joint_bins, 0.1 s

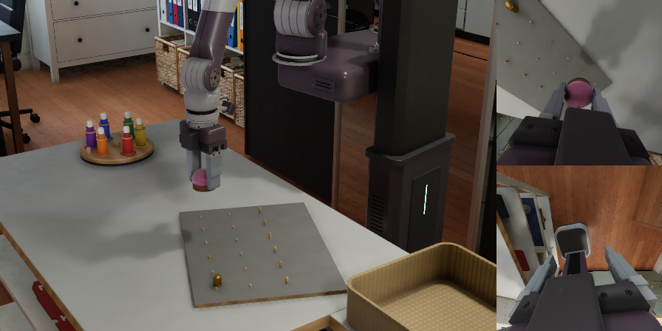R joints -14 5 30 121 0 24 14, 326 -123 217, 0 0 -100, 0 -100 0, 94. L joints 104 31 35 85 0 29 -14, -43 584 135, -1 1 -100, 100 0 -1, 50. Torso joints 803. Base. Camera -1172 1508 789, 67 -63 -39, -68 -73 -1

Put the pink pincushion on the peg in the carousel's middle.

128 128 128 128 128 128 128 255 116 122 132 136 128 122 135 119 128 128 128 128
